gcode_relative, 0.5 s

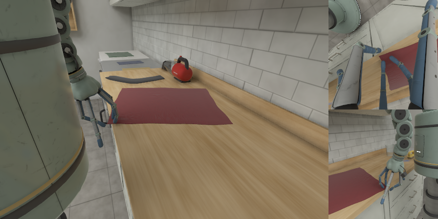R 338 44 905, 28 -23 -93, 71 -60 36, 35, tips 0 -20 191, 136 -44 168, 16 21 192, -15 20 191, -134 -44 170. Camera -98 -367 1261, 82 33 -47, 39 -92 3

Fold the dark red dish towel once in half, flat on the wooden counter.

G91 G1 X0.5 Y-0.9 Z3.0 A0.0 B0.0 C0.0 S19.6
M100 (thumb) 0.0 6.6 0.7
M100 (middle) -3.5 -4.1 0.2
M100 (ring) 2.8 -5.2 0.8
